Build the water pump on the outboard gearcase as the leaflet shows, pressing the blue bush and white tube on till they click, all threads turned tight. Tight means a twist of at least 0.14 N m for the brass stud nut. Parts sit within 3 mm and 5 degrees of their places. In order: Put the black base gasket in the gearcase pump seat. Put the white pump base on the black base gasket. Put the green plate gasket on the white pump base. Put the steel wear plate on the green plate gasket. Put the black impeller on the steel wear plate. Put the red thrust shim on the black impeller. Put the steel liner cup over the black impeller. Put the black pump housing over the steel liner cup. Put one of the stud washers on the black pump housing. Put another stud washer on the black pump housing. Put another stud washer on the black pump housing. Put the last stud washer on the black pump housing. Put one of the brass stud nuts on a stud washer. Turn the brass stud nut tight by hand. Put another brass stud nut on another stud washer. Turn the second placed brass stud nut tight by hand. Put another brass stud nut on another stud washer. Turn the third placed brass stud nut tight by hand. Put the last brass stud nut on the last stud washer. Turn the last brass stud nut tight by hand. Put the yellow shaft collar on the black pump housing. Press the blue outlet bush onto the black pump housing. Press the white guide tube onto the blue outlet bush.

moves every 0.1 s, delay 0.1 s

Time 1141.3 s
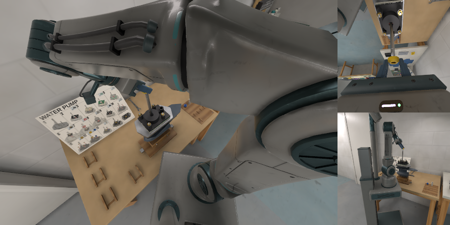C555 R482569325547576545432499573031e535517264 E509555

hold
R500502500
R500504500
R500506500
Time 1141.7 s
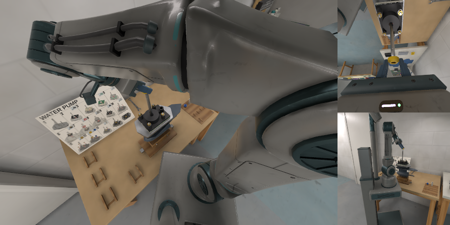C555 R482569325547576545432499573031e535517264 E509555

R500506500
R500507500
R500509500
R500512500
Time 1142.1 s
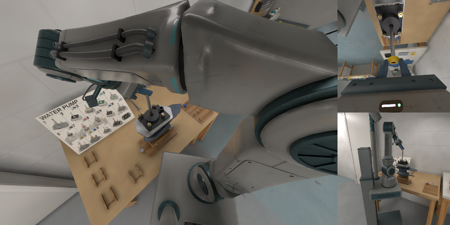C555 R482572325547576545432499573031e534517265 E509555

R501513500
R501511500
R500508500
R500508500
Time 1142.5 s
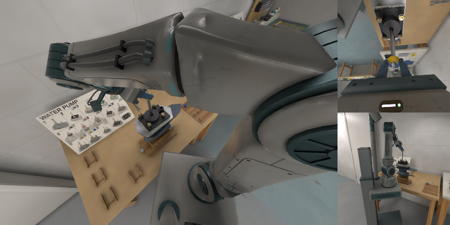C555 R482577325547576545432499573031e534517266 E509555

R500510500
R500519500
R500529500
R500537500
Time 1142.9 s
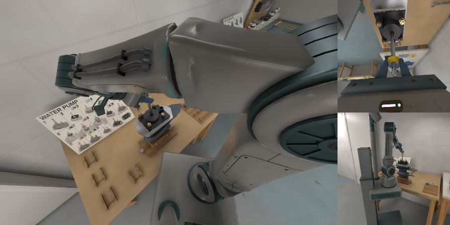C555 R482584325547576545432499573031e533517267 E509555

R500539500
R500538500
R500535500
R500528500
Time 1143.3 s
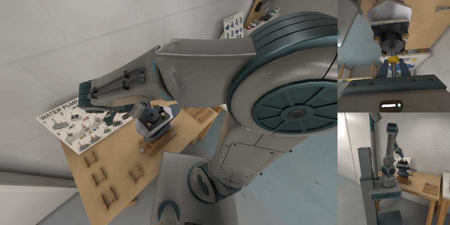C555 R482600325547576545432500573031e531518274 E509555

R500520499
R500512499
R500506500
R500503500
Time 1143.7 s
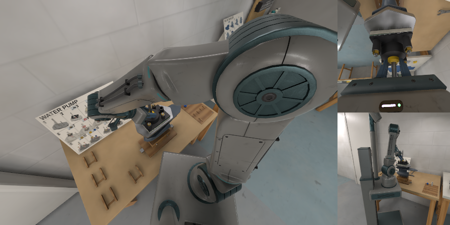C555 R482608325547576545431499573031e528520279 E509555

R500502500
hold
hold
hold
R500500500500500501507
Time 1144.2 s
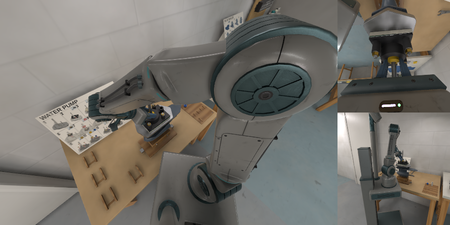C555 R482608325547576545432499573030e528520279 E509555

hold
hold
hold
R498496498
R494490494
